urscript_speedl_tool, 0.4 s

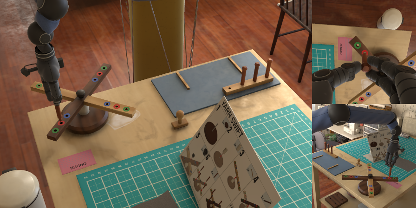R -364 1025 1124, 0 100 -1, -39 0 92, 9, tips 0 -16 176, 15 15 178, -15 15 178. Base. Camera 2163, -1 69 73, 100 2 0

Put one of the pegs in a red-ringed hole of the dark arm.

speedl(in_tool([-0.001, -0.002, 0.007, -0.04, 0.02, 0.00]), a=5)
rq_move(255)
set_thumb([0.000, 0.000, 0.000])
set_index([0.000, 0.000, 0.000])
set_middle([0.000, 0.000, 0.000])
set_base([0.000, 0.000, 0.000])
